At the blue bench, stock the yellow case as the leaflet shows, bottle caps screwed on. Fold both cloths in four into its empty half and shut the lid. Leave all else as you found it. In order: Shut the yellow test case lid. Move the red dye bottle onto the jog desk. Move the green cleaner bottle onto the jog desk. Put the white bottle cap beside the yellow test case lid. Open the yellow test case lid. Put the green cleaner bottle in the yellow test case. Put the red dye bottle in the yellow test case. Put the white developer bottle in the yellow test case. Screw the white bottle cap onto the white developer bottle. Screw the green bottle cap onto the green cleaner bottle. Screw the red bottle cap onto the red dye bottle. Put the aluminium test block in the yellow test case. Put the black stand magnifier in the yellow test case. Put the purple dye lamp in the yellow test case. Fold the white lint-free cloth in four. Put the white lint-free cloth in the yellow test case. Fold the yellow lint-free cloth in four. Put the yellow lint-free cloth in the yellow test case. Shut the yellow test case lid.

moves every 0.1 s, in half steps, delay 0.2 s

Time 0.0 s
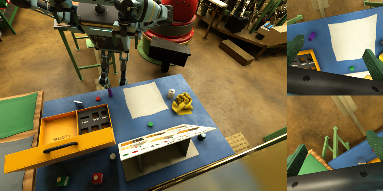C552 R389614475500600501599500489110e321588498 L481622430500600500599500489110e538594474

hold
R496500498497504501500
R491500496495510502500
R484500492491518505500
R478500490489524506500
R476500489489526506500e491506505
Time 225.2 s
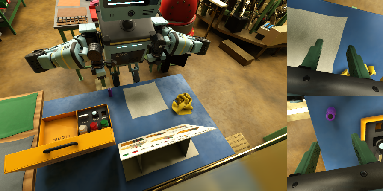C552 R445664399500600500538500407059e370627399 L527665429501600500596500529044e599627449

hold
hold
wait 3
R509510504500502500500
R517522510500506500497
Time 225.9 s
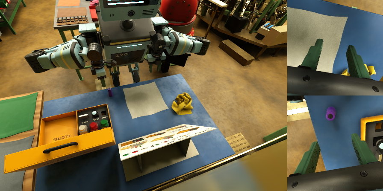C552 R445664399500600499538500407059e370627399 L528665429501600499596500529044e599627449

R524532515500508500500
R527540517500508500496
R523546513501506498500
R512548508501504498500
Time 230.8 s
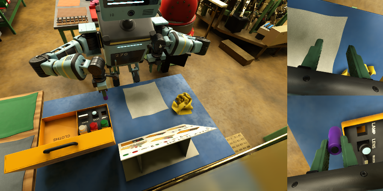C552 R449671379500600501531501405022e375632396 L528665429501600500596500529044e599626449

R491506439
R493524453
R496542470
R498542486e497510501
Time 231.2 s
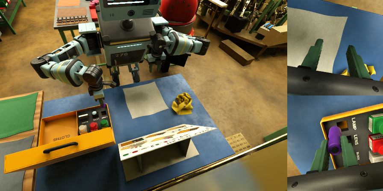C552 R447673365500600500531500405022e377633394 L528665429501600499596500529044e599626449

R499534497
R500516500
hold
hold
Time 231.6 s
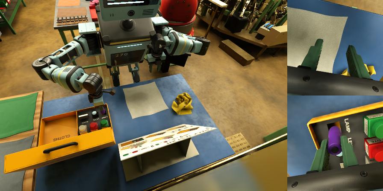C552 R446680363500600500531500405022e376635394 L528665429501600499596500529044e599626449

R502500501
R502504501
R503506503
R503506503
R502506501
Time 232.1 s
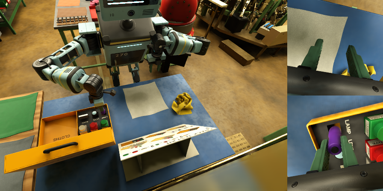C552 R447681363500600500531500405022e377636394 L528665429501600500596500529044e599626449

R500506500502502501500
R500508500
R500508500500500500500
R500508500
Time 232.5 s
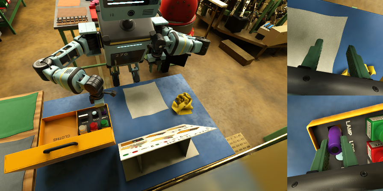C552 R447683363500600501530501405022e377636394 L528665429501600500596500529044e599626449

R500510500
R500510500
R498508499
R498508499
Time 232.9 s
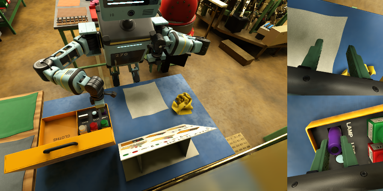C552 R447685363500600500530500405022e377637394 L528665429501600500596500529044e599626449

R500510500
R500510500
R502508501
R500508500
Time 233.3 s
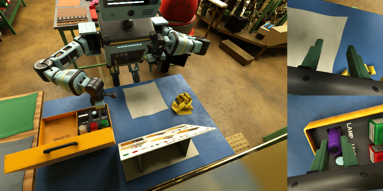C552 R447687363500600500530500405022e377638394 L528665429501600500596500529044e599626449

R500510500
R500510500
R500500500
hold
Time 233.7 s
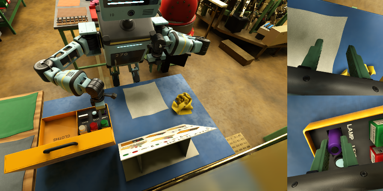C552 R447688363500600500530500405022e377639394 L528665430501600499596500529044e599626449

hold
hold
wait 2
R498500499500500500514
hold
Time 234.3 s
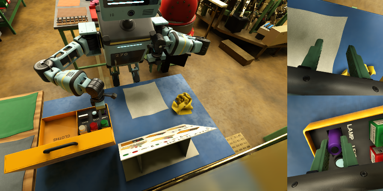C552 R447688363500600500530500405022e377639394 L528665429501600500596500529044e599626449

hold
hold
R500494500
R500482500
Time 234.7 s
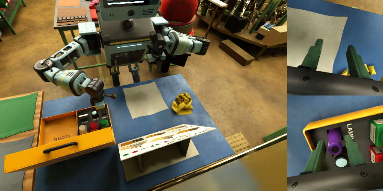C552 R447688363500600500530500405036e376639394 L528665429501600499596500529044e599626449

R500468500
R502456501
R500458500
R500476500
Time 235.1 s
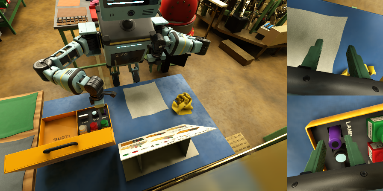C552 R447680363500600500530500405036e377636394 L528665429501600499596500529044e599626449

hold
hold
R508496510 L500504500500508500500e503488503
R519492522 L502508501500518500497e505482509
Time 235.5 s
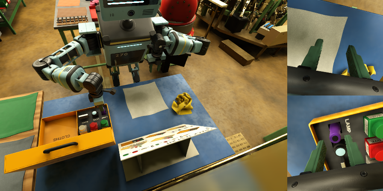C552 R447678363500600500530500405036e377635394 L528665429501600500596500529044e599626449

R526488534 L503510503500526500500e507496508
R532484541500500500497 L503512503500532500500e505510503
R533488544 L503518503502534501500e502514501
R533488544 L503516503502532501500
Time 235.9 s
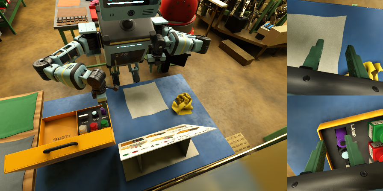C552 R453676371500600500530500405033e380634393 L528668430501600500600499508041e600625451

R532490546 L503514503500532500500
R531494547 L503514503500534500497
R530498549 L503514503500534500500
R528502548e521492492 L504516502500532500500
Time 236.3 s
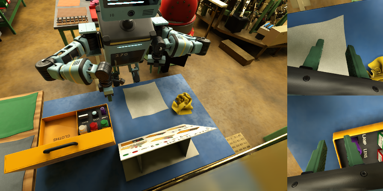C552 R460674381500600500530500405033e384633391 L529671431500600500598500482038e601629451

R527504547 L504516502500532500500
R526506549 L503514503500534500497
R525510551 L501516503502534501500
R526508549 L501516503502532501500
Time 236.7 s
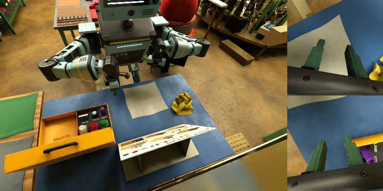C552 R466675392499600500530500405033e389632389 L529674431500600500591500458035e602632452

R526508549 L503516503500532500500
R526508549 L503516503500534500500
R525508551 L503518503500534500500
R526508549 L503520503500532500497
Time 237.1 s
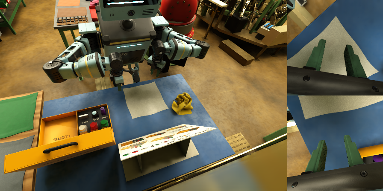C552 R471677403499600500530500405033e396632387 L530678432500600500577500436035e602635452

R527512547e539496492 L504522502500532500500
R523520546501498498500 L502526501500534500500
R516532536 L502530501500534500500e503514503
R511544523 L499534502500532500500e505514504
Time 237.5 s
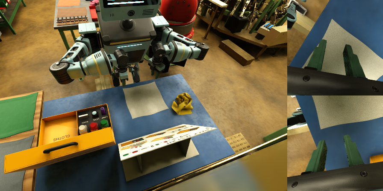C552 R476679412500600500531500405033e404632385 L530683432500600500561500421032e603639453

R507552510 L500540500500532500500
R501552503 L500544500500532500500
R500544500 L500538500500526500500
R500532500 L500526500500520500500
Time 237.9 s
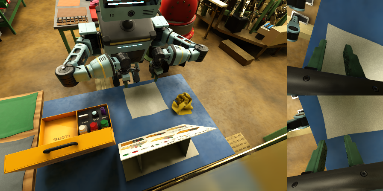C552 R478690415500600500531500405033e407639384 L530691433500600500539500408032e603644454

R500516500 L500514500
hold
hold
hold
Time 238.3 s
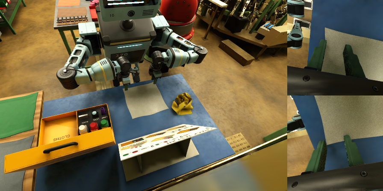C552 R478694415500600500531500405033e407641385 L530695433500600500531500405032e603646454

R500508500 L500508500
R501516498 L501516498
R500522496 L502524496
R500526496 L503528495
R502522496 L502524496
R501516498 L501516498
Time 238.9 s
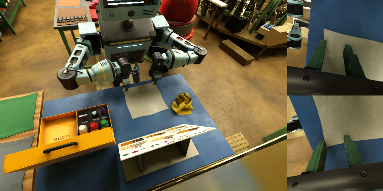C552 R478698415500600500531500405033e407644385 L530699432500600500531500405032e603649455

hold
L500502500
R500500500
hold
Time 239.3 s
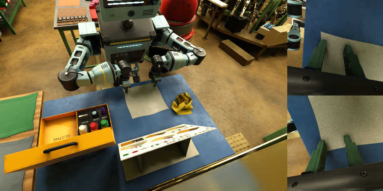C552 R478701414500600500531500405033e407645385 L531702432500600500531500405032e603650455

hold
R500502500 L500502500
R500504500 L500504500
R500506500 L500506500
R500506500 L500506500
R500506500
R500508500
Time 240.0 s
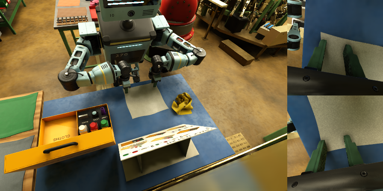C552 R478702414500600500531500405033e407646385 L531703432500600500531500405032e604650455

hold
R500506500
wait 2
R501506498500500500494 L501506498500500500494
R500506496 L502506496
R501506494500500500494 L503506495500500500494
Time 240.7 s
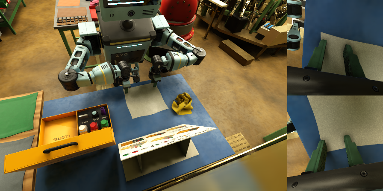C552 R478702414500600500531500405027e407646385 L531703432500600500531500405026e604650455

R502504492 L503504493
R502506492500500500495 L503504493500500500495
L503506493
R503506495500500500494 L503506495500500500495
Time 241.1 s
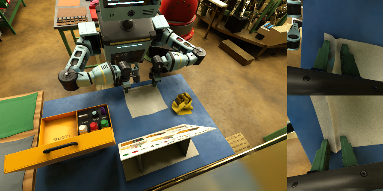C552 R478702413500600500531500405016e406646385 L531703430500600500531500405016e604650455

R502504492 L503504495
R502506492500500500497 L503504493500500500497
R502506492 L503506493
R503506495500500500495 L503506495500500500495
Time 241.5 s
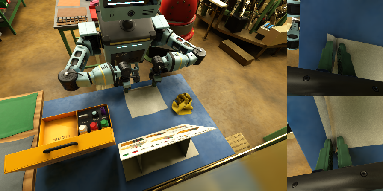C552 R479702412500600500531500405004e406646385 L531703429500600500530500405006e604650455

R503504495 L503506495
R501506494 L503506495
hold
hold
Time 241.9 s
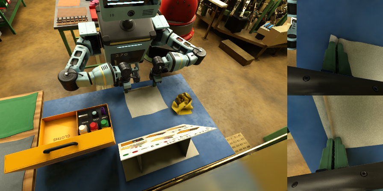C552 R479702411500600500531500405002e406646385 L532703428500600500530500405002e604650455

L501504498
hold
hold
L501506498
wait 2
R503494495502502501500 L503496495503500499500
R502482490504502502500 L505484489506500501500
R505472485505500503500 L506472483508498502500
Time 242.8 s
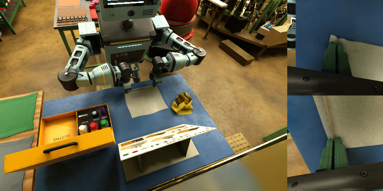C552 R479701410500600501530501405002e406646385 L532702428500600501530501405002e603650455

R506466483510500502500 L507464481510498502500
R508466477512500503500 L508464477512500503500
R509468471511500505500 L508468473512500503500
R510472469511500505500 L509472471512500503500
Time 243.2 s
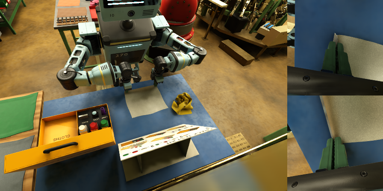C552 R480694407498600507530508405002e406643385 L533695424498600508531508405002e603647453

R510476469514500504500 L510474469513500506500
R509478467514500504500 L511478467513500506500
R511480466514500504500 L511480466514500504500
R510484465515500507500 L512482464515500505500e484486482
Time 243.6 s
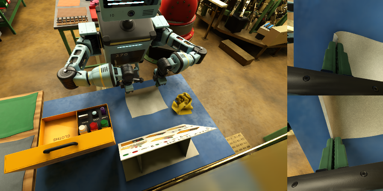C552 R483688399494598519530519407002e409641384 L536689416494598519530520407002e601644451

R510486465513500506500 L511486466515500505500
R509490471512500503500 L509490471512500503500
R507494479508500502500 L507494481508500502500e492486490
R502496490504500502500 L502496490
